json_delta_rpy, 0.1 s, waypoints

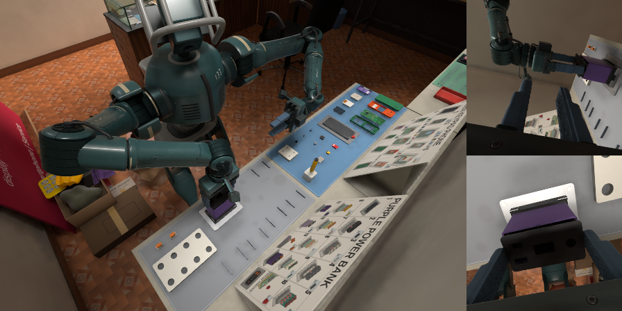R 373 -151 117, -5 -2 -100, 1 -100 2, 88. L 348 104 214, 1 -100 0, 0 0 -100, 30. Base. Camera 669 -351 778, -46 40 -79, 66 75 0

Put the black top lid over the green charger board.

{"right": {"position": {"x": 0.1, "y": 0.3, "z": -3.3}, "rotation": {"roll": -0.5, "pitch": 1.1, "yaw": 0.0}, "grip": 0.75}, "left": {"position": {"x": 0.7, "y": 0.2, "z": 0.1}, "rotation": {"roll": 0.5, "pitch": -0.2, "yaw": -0.2}}, "base": {"forward": 0.5, "left": 0.2, "turn_left": 0.0}}
